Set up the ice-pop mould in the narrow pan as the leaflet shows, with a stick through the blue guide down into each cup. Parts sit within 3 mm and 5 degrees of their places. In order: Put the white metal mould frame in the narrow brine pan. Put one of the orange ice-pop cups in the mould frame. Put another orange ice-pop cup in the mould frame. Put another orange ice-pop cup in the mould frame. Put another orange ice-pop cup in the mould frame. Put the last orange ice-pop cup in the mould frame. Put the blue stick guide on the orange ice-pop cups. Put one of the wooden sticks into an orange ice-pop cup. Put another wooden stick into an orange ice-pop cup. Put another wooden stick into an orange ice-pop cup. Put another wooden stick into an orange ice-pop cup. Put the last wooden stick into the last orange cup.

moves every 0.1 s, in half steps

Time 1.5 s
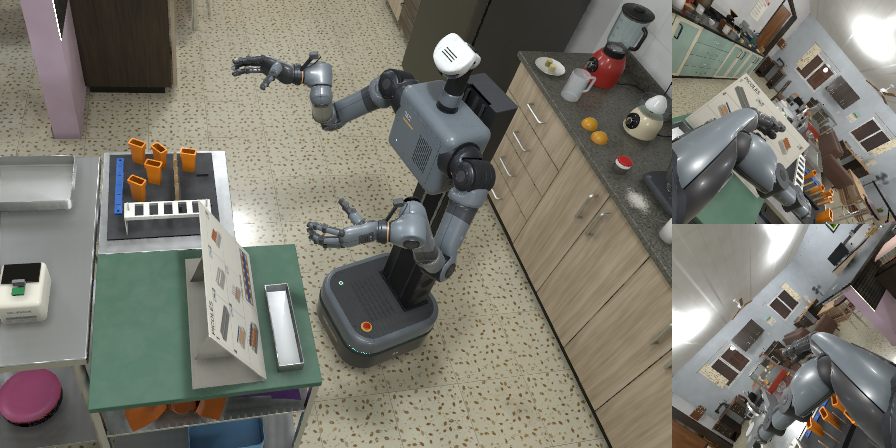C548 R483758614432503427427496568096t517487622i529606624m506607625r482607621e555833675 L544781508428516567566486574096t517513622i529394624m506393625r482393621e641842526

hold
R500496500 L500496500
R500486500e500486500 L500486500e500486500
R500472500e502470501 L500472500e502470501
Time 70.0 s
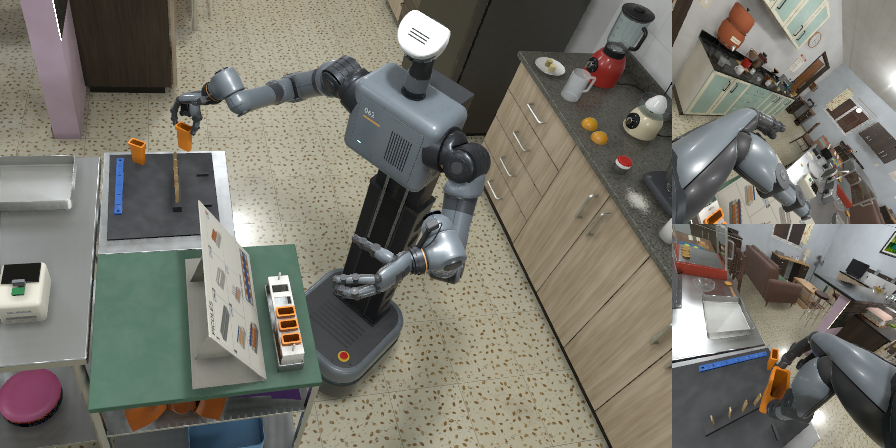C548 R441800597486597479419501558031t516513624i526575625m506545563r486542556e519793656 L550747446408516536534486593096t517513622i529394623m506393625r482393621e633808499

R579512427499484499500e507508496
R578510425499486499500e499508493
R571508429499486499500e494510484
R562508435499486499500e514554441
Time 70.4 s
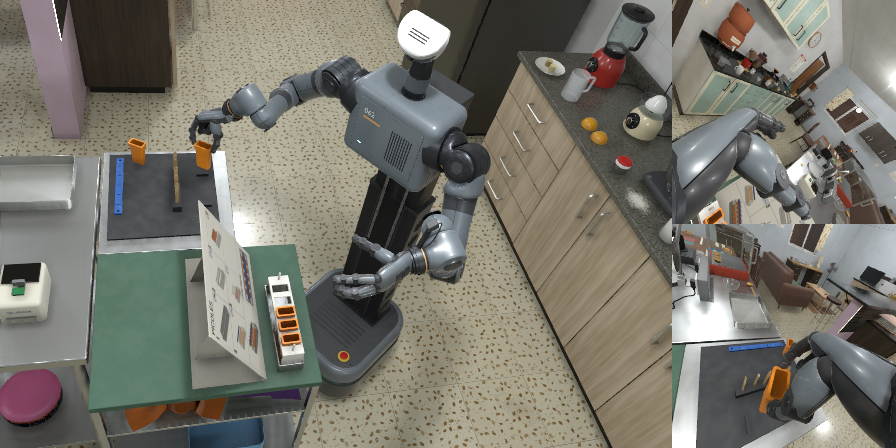C548 R457802582488597477413501549031t516513624i526575625m506545563r486542556e519795655 L550747446408516536534486593096t517513622i529394623m506393625r482393621e633808499

R561510430500486497500t504513499e540594393
R565508420501484499500e544584386
R569508412500484500500e535554405
R567510413500484500500e535540414
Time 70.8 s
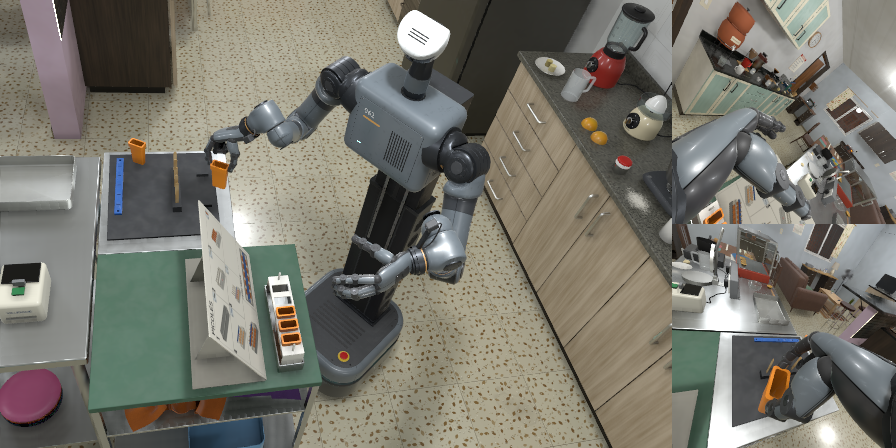C548 R471803564491597476408501539031t518513624i526575625m506545563r486542556e527811633 L550747446408516536534486593096t517513622i529394623m506393625r482393621e633808499

R563508415499484499500e540536411
R560508412499484499500e543528411
R559508410500484500500t501513499e527516426
R559508407500484500500e507506442
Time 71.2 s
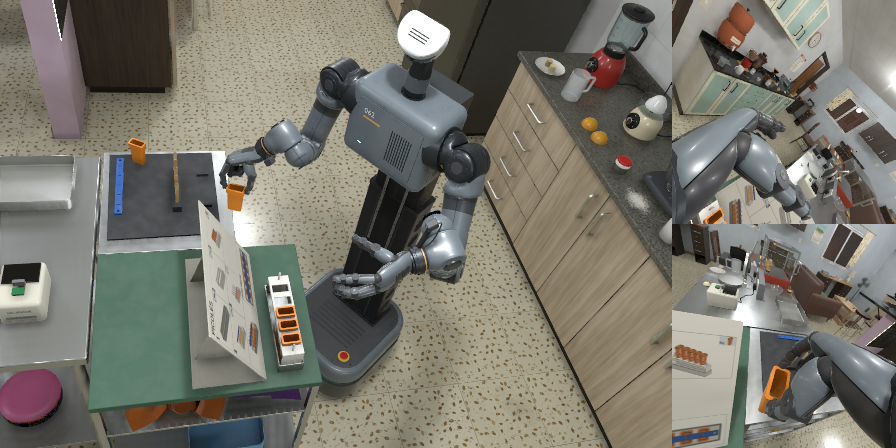C548 R484805545493597475404501528031t518513624i526575625m506545563r486542556e534817615 L550747446408516536534486593096t517513622i529394623m506393625r482393621e633808499

R557508409499486499500
R557508412499484499500
R557506412500484500500
R557506409500484500500
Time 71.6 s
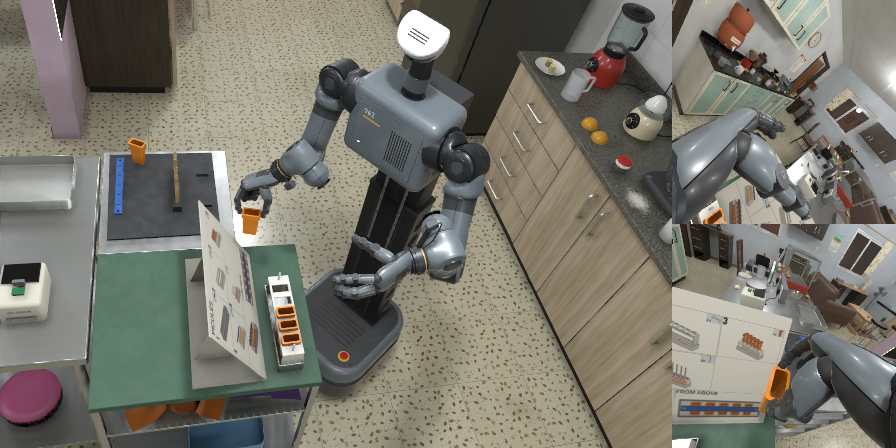C548 R497807525496597475401500517031t517513624i526575625m506545563r486542556e535817603 L550747446408516536534486593096t517513622i529394623m506393625r482393621e633808499

R557508409499484499500
R557508409499484499500e505490446
R559508410499484499500e504488445
R557508412499484499500
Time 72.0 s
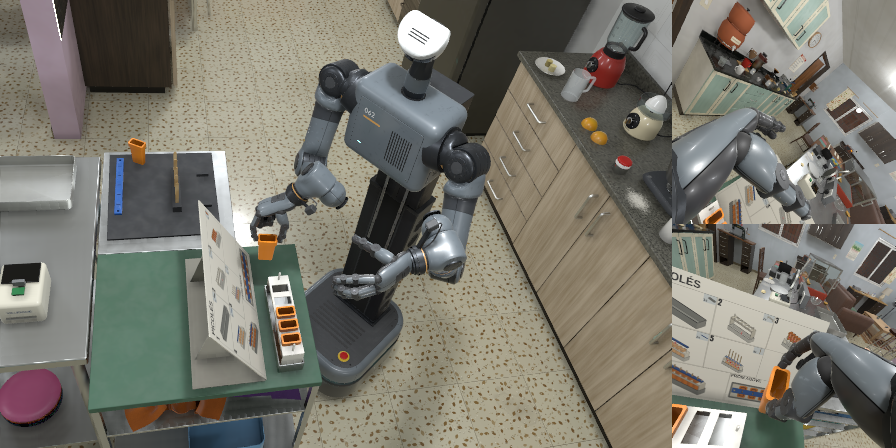C548 R510808505500597475400501505031t517513624i526575625m506545563r486542556e536815590 L550747446408516536534486593096t517513622i529394623m506393625r482393621e633808499

R556508410499484499500e497482443
R556506410497484500500e480476445
R550518421499486501500e471476456
R539540436500490500500e481484474
